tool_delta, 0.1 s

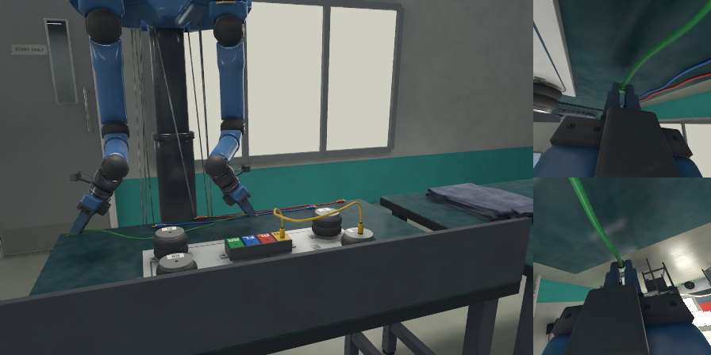R -576 418 1061, -55 82 -14, 11 -10 -99, 13. L -63 441 1266, 47 83 30, -55 1 84, 13. Base. Camera 499, 0 24 97, 100 1 0

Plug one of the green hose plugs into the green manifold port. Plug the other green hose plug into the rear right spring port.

R514533462503513511488 L493481490492513489487 B500500500
